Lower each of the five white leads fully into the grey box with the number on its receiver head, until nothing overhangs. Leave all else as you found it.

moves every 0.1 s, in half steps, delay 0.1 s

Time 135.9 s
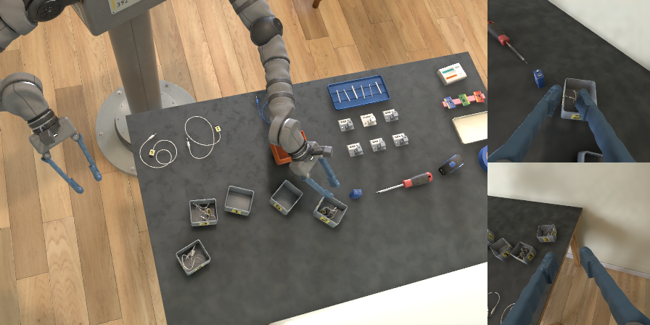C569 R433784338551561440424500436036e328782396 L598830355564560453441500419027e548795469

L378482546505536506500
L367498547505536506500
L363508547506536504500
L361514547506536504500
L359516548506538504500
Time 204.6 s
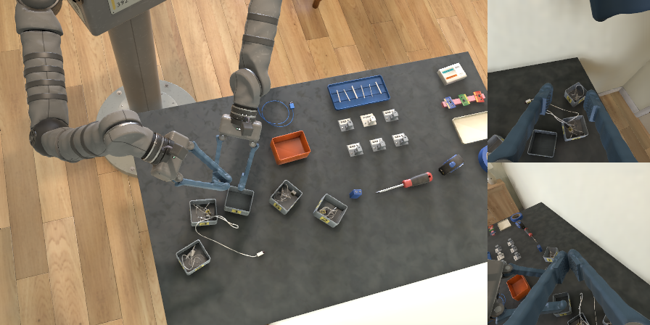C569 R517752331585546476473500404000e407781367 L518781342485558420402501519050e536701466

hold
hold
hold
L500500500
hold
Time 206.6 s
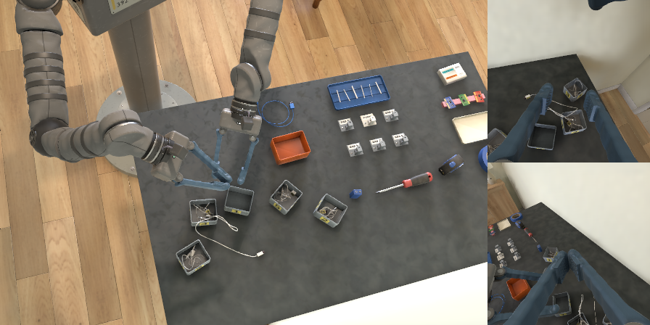C569 R517752331585546476473500404000e407781367 L518782344484559421402500519050e537700467

hold
hold
hold
hold
hold
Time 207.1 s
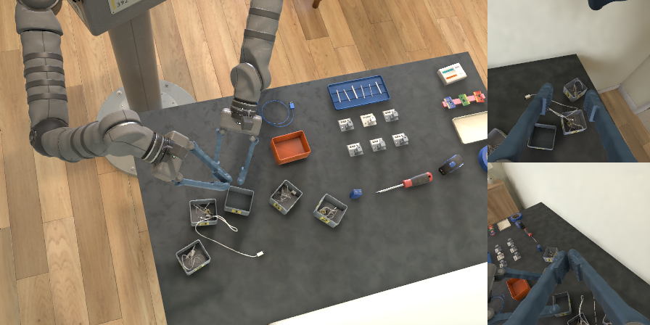C569 R517752331585546476473500404000e407781367 L518782344484559421402500519050e537700467

hold
hold
R500500500500500500540 L507500516500498500486
L516500535500496500500
L530502567500494500500
L542502593502492499500
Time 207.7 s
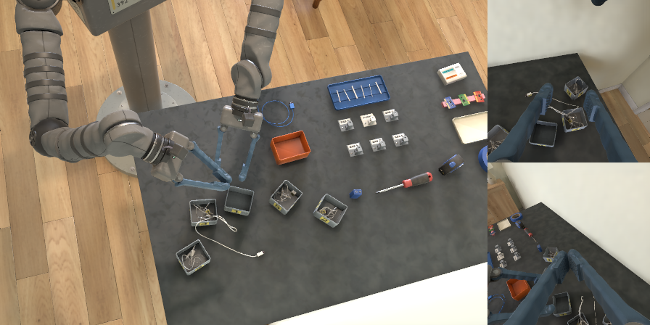C569 R517752331585546476473500404000e407781367 L520782347485559420402500518050e537699468

R502504499 L550504616502492499500
R504512498499502503500 L554502625502492499500
R511538495499506503500 L557504630503490501500e561480611
R518566492502512504500 L558504632503490501500e570496620
R527598488502516504500 L558506634504490500500e577512632
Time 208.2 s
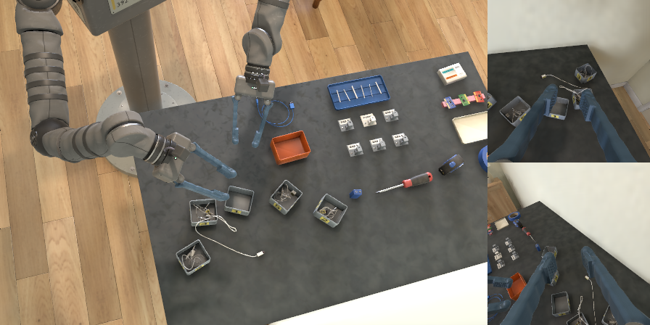C569 R518757330584548474470500405040e407784368 L532782374492559420401500511036e551693492

R533620485502520505500 L560506633504490500500e579528642
R536634484502522505500 L558506632504490500500e577544652
R536638482502522505500 L558506632503490501500e572558659
R536638482502522505500 L558506632503490501500e562574667
R536638482502522505500 L556506628503492501500e550588668
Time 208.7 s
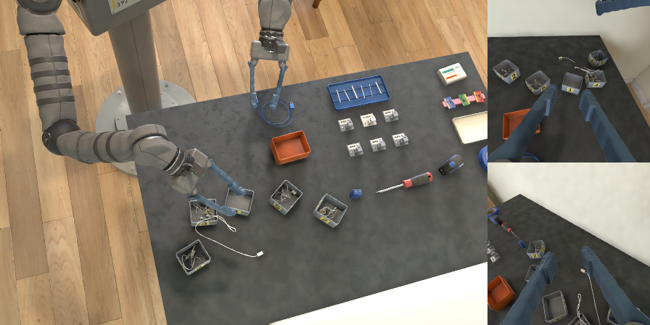C569 R525784326577551463457501410040e410797374 L544783402498560420400500503036e567703524

R536638484502522505500 L549508614504492500500e536592653
R536640482501522506500 L539506592e522584626
R533640481502522505500 L525504559502496499500e511562583
R533640481502522504500 L514502531502498499500e505540546
R532638479502520504500 L506502513
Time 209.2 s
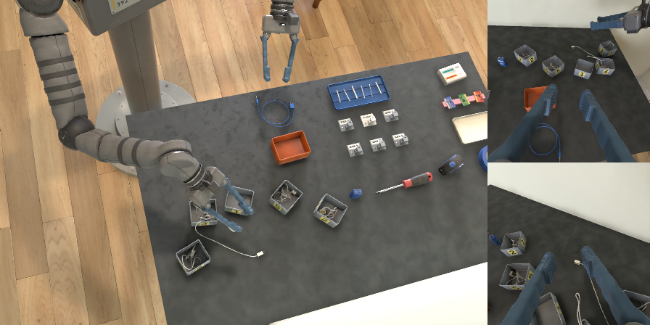C569 R532810323570555454445500417040e415806381 L552784420501561421400500499036e572718547

R532636479502520504500
R529622481502516504500
R524602485501514502500 L500500500
R515568489
R507540492500506500500
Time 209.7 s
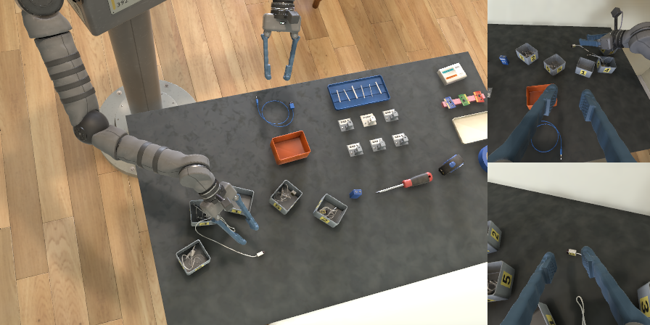C569 R538836319562557447435500424040e422811389 L552784420501562421400500499036e572720549

hold
R502506499
hold
hold
R509508491
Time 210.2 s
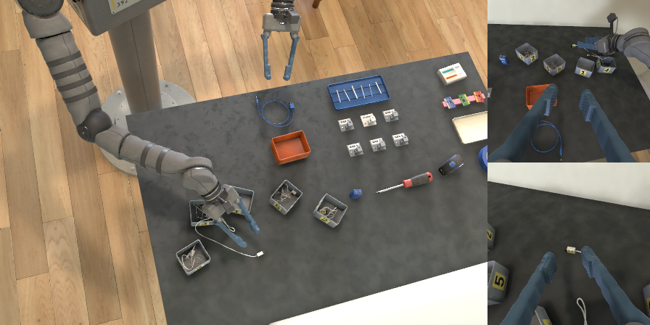C569 R539839318561557446433500425040e424812390 L552784420501562421400500499036e572720549

R519516483
R537534470
R550546460
R552556459
R546554462
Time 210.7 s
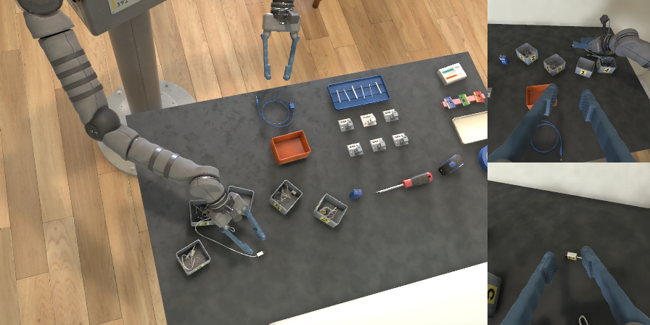C569 R545845313561557446434500425040e431808390 L552784420501562421400500499036e572720549

R532546473
R520534482
R508520490
hold
hold
